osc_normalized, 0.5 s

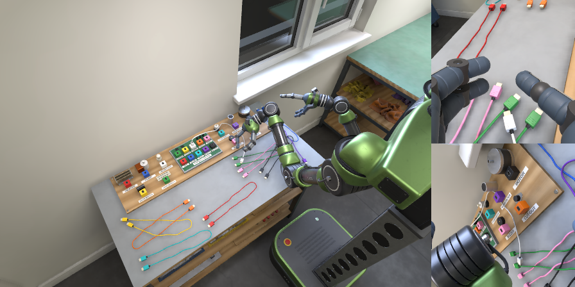R 562 -70 1024, 69 37 -62, -44 -46 -77, 126, tips 0 -75 145, 12 74 146, -12 74 146. L 548 247 925, -43 80 -42, 90 36 -23, 24, tips 0 21 145, 12 -20 146, -12 -20 147. Base. Camera -46 785 1995, 51 -33 -79, -56 -83 -2

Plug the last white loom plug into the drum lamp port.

[0.000, 0.000, 0.000, 0.000, 0.000, 0.000, -1.00, 0.000, 0.000, 0.000, 0.000, 0.000, 0.000, 0.000, 0.000, 0.000, -0.099, 0.001, -0.416, 0.003, 0.004, -0.025, 0.61, 0.000, 0.000, 0.000, 0.000, 0.000, 0.000, 0.000, 0.000, 0.000, 0.000, 0.000, 0.000]
